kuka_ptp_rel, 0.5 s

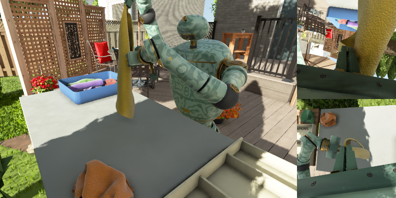R joints 165 2 -95 39 -103 124 -13, 560 -32 1310, 50 21 -84, 27 -96 -8, 3. L joints 102 26 -53 84 149 -87 -15, 557 -8 1076, -18 -89 -42, 98 -20 1, 3. Torso joints 150. Base. Camera 975 620 1232, -58 -72 -39, -78 62 1

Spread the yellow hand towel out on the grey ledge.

R: PTP_REL {A1 -0.69, A2 1.44, A3 1.51, A4 1.98, A5 0.20, A6 -1.14, A7 8.39}
R: GRIP(0.0)
L: PTP_REL {A1 0.62, A2 1.13, A3 0.30, A4 0.39, A5 0.22, A6 -0.79, A7 0.29}
L: GRIP(0.4)
